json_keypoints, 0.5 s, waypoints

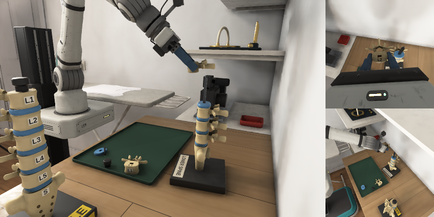R 693 -117 1119, 67 26 -69, 32 -95 -5, 43. Camera 875 -694 1163, -41 87 -28, 90 43 1
{"arm": {"points": [612.3, -148.9, 1201.5, 683.0, -87.3, 1120.2, 703.2, -147.0, 1117.0]}}

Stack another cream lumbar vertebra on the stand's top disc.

{"arm": {"points": [668.9, -195.8, 1218.2, 740.8, -150.5, 1128.3, 753.0, -209.8, 1128.6]}}
